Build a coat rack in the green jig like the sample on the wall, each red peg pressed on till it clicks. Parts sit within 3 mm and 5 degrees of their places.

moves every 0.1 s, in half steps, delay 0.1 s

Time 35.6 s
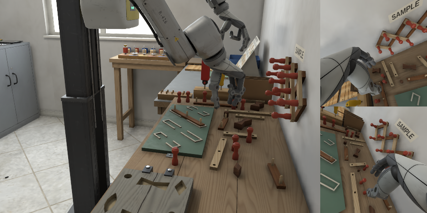C519 R550570456500600500586500551046t514520634i526582636m507582635r489544571e471463409 L573543553486598489401487510065t512490634i525408636m507408635r489456571e564473647

L414526428459474558500e501540486
L407516418454466570500e500540484
L408500409452456580500e500542479
L418486401454446588500e499552478
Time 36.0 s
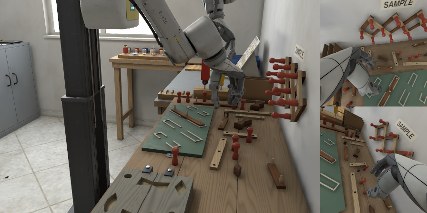C519 R550570456500600500586500551046t514520634i526582636m507582635r489544571e471463409 L554548536454578457414450502065t512490634i525408636m507408635r489456571e565480643

L438472397454436597500e497556477
L465464396456426605500e494560476
L498462399462416611500e491566475
L535470409465410616500e488570473
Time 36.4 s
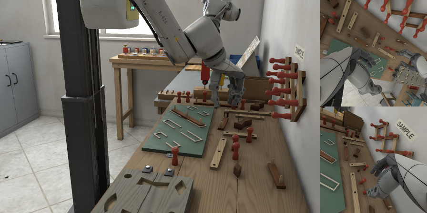C519 R550570456500600500586500551046t514520634i526582636m507582635r489544571e471463409 L541541511450520416467406498065t512490634i525409636m507408635r489456571e565490637

L569484422469404621500e484572474
L596504442471398624500
L605516462470396627500
L601520480466398632500
